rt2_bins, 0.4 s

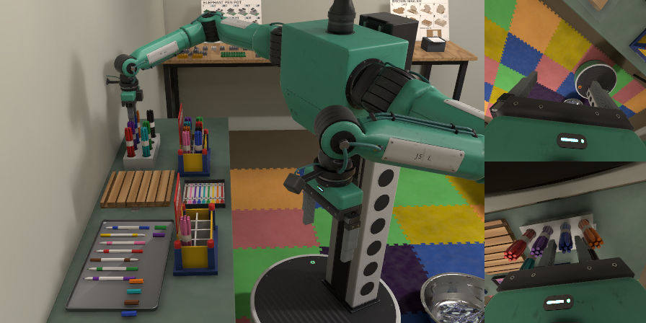R 529 -587 139, 0 0 -100, -40 -92 0, 38. L 436 515 321, 0 0 -100, 0 -100 0, 110. Base. Camera 879 1067 850, -39 -79 -48, -90 44 0

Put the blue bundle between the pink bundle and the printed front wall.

0 127 128 128 128 128 128 254 128 128 128 128 128 128 0 128 128 128
